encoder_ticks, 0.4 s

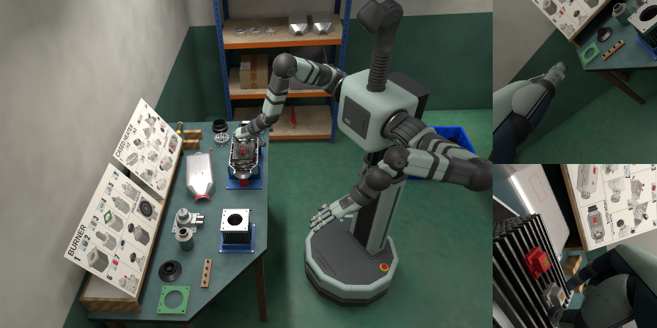R joints 128 -4 -4 121 35 18 27, 451 -367 981, -16 -39 -91, 87 -48 6, 15, tips 13 19 104, 12 56 106, 5 37 62, -9 34 55. L joints 152 74 49 118 68 -6 -60, 454 329 1153, -1 0 -100, -97 26 1, 25, tips 46 -87 63, 22 -121 81, 4 -129 85, -15 -122 82. Torso joints 822. Base. Camera 959 849 2060, -29 -67 -68, -89 45 -7
3499,2005,2003,3420,2443,2248,2350,15,13,19,104,12,56,106,5,37,62,-9,34,55,3778,2889,2610,3393,2818,1980,1363,25,46,-87,63,22,-121,81,4,-129,85,-15,-122,82,822,0,0,2048

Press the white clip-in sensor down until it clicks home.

3530,1991,2015,3471,2452,2256,2376,12,13,22,104,12,56,106,5,37,62,-9,34,55,3778,2888,2610,3393,2817,1980,1363,25,47,-88,63,22,-122,80,4,-129,85,-15,-121,82,822,0,0,2048
